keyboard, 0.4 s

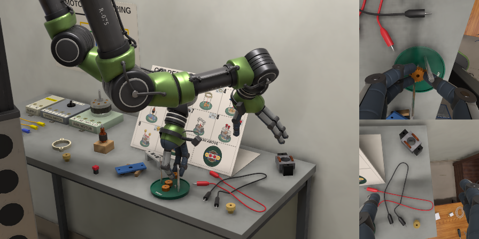R 196 674 1458, 30 94 17, 79 -14 -59, 126, tips 0 -75 146, 12 74 147, -12 74 147. L -42 792 1467, 0 100 -1, -53 -1 -84, 12, tips 0 15 145, 12 -13 146, -12 -14 146. Base. Camera 855, -1 39 92, 100 4 0

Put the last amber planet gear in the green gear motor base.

L> d1 f6 x12
